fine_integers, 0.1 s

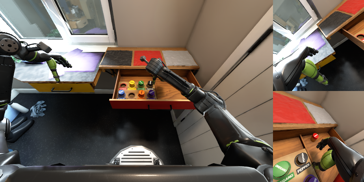R 565 -146 99, 13 5 -99, 61 -79 5, 54, tips 15 12 124, 23 81 126, 7 82 126, -10 40 66, -21 39 59. L 480 383 239, 0 0 -100, -100 0 0, 96, tips 15 12 123, 21 -106 124, 4 -106 125, -13 -107 122, -28 -104 102. Base. Head 0 50. Camera 99 2 544, 64 0 -77, 0 -100 0
56504,-14605,9941,29613,10246,2187,5409,1478,1234,12447,2346,8117,12569,665,8170,12557,-976,4038,6567,-2143,3868,5949,48015,38307,23873,22198,-22194,-2,9600,1502,1196,12309,2112,-10565,12424,401,-10618,12530,-1256,-10691,12154,-2816,-10436,10223,0,0,0,7,8732

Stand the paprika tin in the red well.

57825,-15929,9944,30209,8271,2510,5371,1474,1263,12446,2340,8098,12568,664,8156,12556,-983,4053,6533,-2120,3871,5954,48014,38297,23881,22206,-22203,-1,9600,1501,1196,12309,2112,-10565,12424,401,-10618,12530,-1257,-10691,12154,-2817,-10436,10223,-3,-8,-5,36,8722
